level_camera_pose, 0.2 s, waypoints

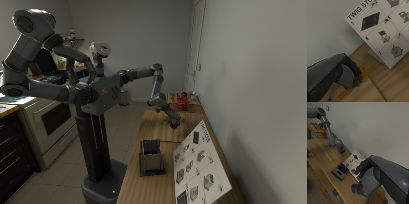R -269 168 563, 2 100 3, 98 -3 22, 28, tips 16 24 123, 26 69 124, 6 69 125, -15 69 121. L 148 580 855, 0 100 0, -98 0 22, 0, tips 17 -41 123, 24 -54 124, 6 -52 125, -13 -50 121. Camera 710, 1 42 91, 100 -2 0
R433542391502600503598497522028t500500500i500500500m500500500r500500500 L537645464500600500402500522000t500500500i500500500m500500500r500500500

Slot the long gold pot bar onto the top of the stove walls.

R432542391502600503598497522028t501500500i500499500 L535644461501600500402501521000t505471485i499517492m500510494r500503498
